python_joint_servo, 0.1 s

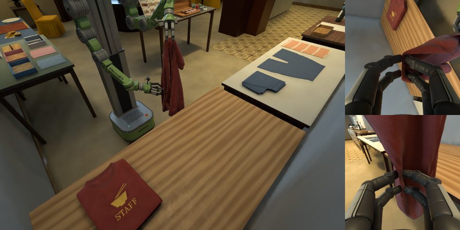R joints -8 -1 20 52 102 -47 0, 597 43 920, 62 74 -25, 77 -64 -1, 0, tips 18 -10 144, 18 7 143, -18 7 143, -18 -7 143. L joints 1 5 79 50 68 -112 6, 659 78 1301, 57 -51 -64, -48 43 -77, 0, tips 18 8 144, 18 -7 143, -18 -7 144, -18 8 144. Torso joints 847. Base. Camera 1408 -608 1694, -52 48 -71, 69 72 -2
right.servo_j([-0.148, -0.014, 0.347, 0.905, 1.781, -0.816, 0.000])
right.gripper.move(0.000)
right.move_thumb(0.018, -0.010, 0.144)
right.move_index(0.018, 0.007, 0.143)
right.move_middle(-0.018, 0.007, 0.143)
right.move_ring(-0.018, -0.007, 0.143)
left.servo_j([0.021, 0.079, 1.376, 0.865, 1.188, -1.947, 0.110])
left.gripper.move(0.000)
left.move_thumb(0.018, 0.008, 0.144)
left.move_index(0.018, -0.007, 0.143)
left.move_middle(-0.018, -0.007, 0.144)
left.move_ring(-0.018, 0.008, 0.144)
torso.move(0.847)
base.move(0.000, 0.000, 0.000)

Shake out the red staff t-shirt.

right.move_thumb(0.018, 0.015, 0.129)
right.move_index(0.018, -0.026, 0.120)
right.move_middle(-0.018, -0.027, 0.120)
right.move_ring(-0.018, 0.026, 0.120)
left.servo_j([0.022, 0.079, 1.377, 0.865, 1.188, -1.947, 0.110])
left.move_thumb(0.018, -0.017, 0.128)
left.move_index(0.018, 0.030, 0.117)
left.move_middle(-0.018, 0.030, 0.117)
left.move_ring(-0.018, -0.030, 0.117)
